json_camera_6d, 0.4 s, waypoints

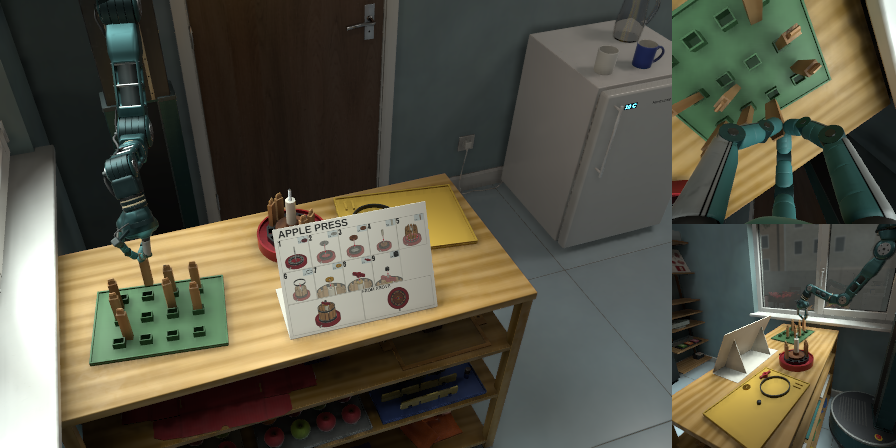R -513 80 1712, -17 74 65, -65 -58 49, 4, tips 0 -12 152, 7 4 151, -10 6 152. Base. Camera 1344, -1 -76 -65
{"arm": {"position": [-0.513, 0.080, 1.712], "rotation": [-0.740, 0.341, -0.580, -0.650, -0.584, 0.487], "gripper": 0.004, "thumb": [0.000, -0.012, 0.152], "index": [0.007, 0.004, 0.151], "middle": [-0.010, 0.006, 0.152]}, "base": [0.000, 0.000, 0.000]}

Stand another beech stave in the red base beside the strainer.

{"arm": {"position": [-0.444, 0.012, 1.740], "rotation": [-0.377, 0.508, -0.774, -0.911, -0.353, 0.213], "gripper": 0.002, "thumb": [0.000, -0.010, 0.152], "index": [0.007, 0.004, 0.151], "middle": [-0.008, 0.004, 0.151]}, "base": [0.000, 0.000, 0.000]}
